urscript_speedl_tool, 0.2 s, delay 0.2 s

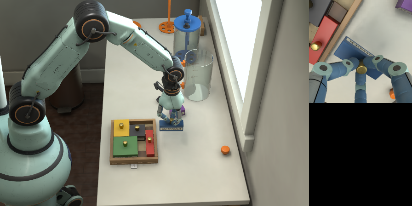R 60 1236 1201, 0 100 0, 99 0 14, 10, tips 0 -11 145, 12 7 146, -13 8 146. Base. Camera 1350, 0 69 72, 100 0 0

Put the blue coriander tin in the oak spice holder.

speedl(in_tool([0.122, -0.167, 0.002, -0.01, 0.03, -0.02]), a=5)
rq_move(207)
set_thumb([0.000, 0.000, 0.000])
set_index([-0.005, 0.007, 0.000])
set_middle([0.000, 0.000, 0.000])
set_base([0.000, 0.000, 0.00])
